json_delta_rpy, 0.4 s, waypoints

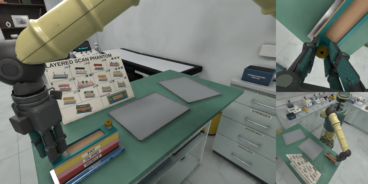R 748 276 131, 1 -1 -100, -99 -16 -1, 22. Camera 404 385 431, 48 -75 -44, -85 -53 -2

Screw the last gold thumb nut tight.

{"arm": {"position": {"x": -0.6, "y": -0.7, "z": -1.5}, "rotation": {"roll": 0.2, "pitch": 0.3, "yaw": 3.9}, "grip": 0.31}}
